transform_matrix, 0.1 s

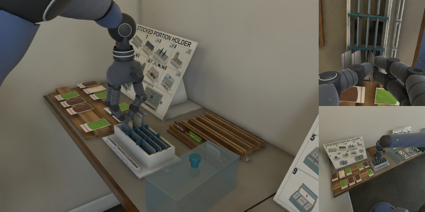R 673 -84 90, 0 0 -100, -100 -8 0, 0, tips 0 -10 175, 15 12 177, -15 11 177. Base. Camera 343 -853 518, 45 78 -44, 86 -50 -1
matrix: 0.076 -0.997 0.003 0.673 -0.997 -0.076 -0.003 -0.084 0.003 -0.002 -1.000 0.090; gripper: 0.000; thumb: 0.000 -0.010 0.175; index: 0.015 0.012 0.177; middle: -0.015 0.011 0.177
base: 0.000 0.000 0.000

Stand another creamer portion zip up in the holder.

matrix: 0.076 -0.997 0.011 0.673 -0.997 -0.076 -0.002 -0.084 0.003 -0.011 -1.000 0.090; thumb: 0.000 -0.008 0.175; index: 0.015 0.010 0.176; middle: -0.015 0.010 0.176
